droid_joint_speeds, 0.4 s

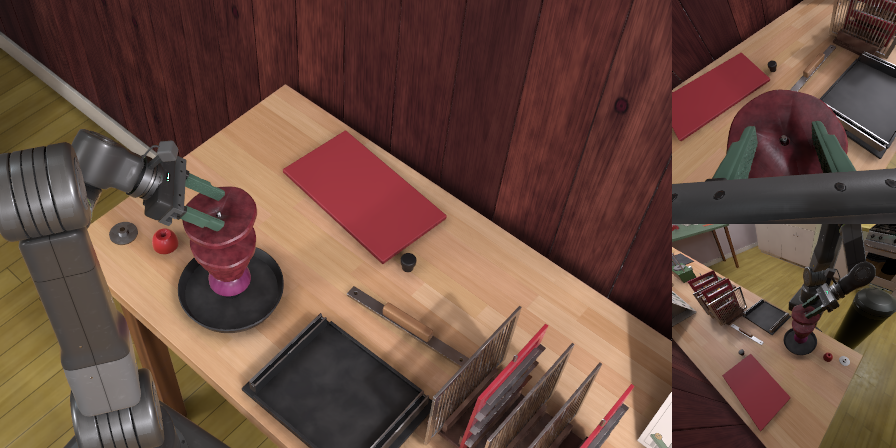R joints -49 17 115 -53 72 -50, 420 100 257, 47 -61 -64, -79 -61 -1, 55. Torso joints 472. Base. Camera -244 -587 1420, 51 34 -79, 56 -83 0

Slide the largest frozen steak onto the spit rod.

[0.02, 0.22, 0.14, -0.14, -0.23, 0.31, 0.50, -0.001, 0.000, 0.000, 0.000]
